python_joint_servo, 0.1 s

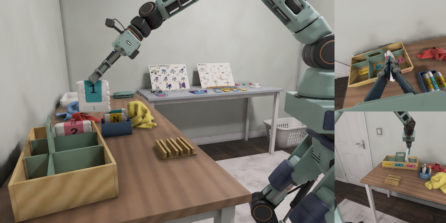R joints 3 38 7 81 38 24 -57, 777 109 261, 63 33 -70, 47 -88 1, 2. Torso joints 353. Base. Camera 442 838 328, 13 -96 -24, -99 -13 -2
arm.servo_j([0.052, 0.655, 0.118, 1.415, 0.666, 0.426, -1.000])
arm.gripper.move(0.002)
torso.move(0.353)
base.move(0.000, 0.000, 0.000)

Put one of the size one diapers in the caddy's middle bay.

arm.servo_j([-0.063, 0.660, 0.083, 1.407, 0.630, 0.393, -0.906])
